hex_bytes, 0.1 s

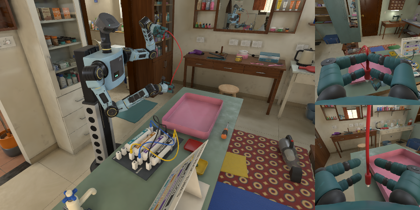R 105 573 1326, 71 17 68, 68 7 -73, 24, tips 19 -20 109, 19 20 109, -19 20 109, -19 -20 109. L 58 203 1398, 72 32 -62, -65 0 -76, 0, tips 19 8 109, 19 -8 108, -19 -12 108, -19 12 109. Base. Camera 764, 0 49 87, 100 1 0

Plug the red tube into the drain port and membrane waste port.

8018067FD8008177F7C7B800800800800800800800800800800800800800800800800800800FFF800800800800800800800800800800800800800800800
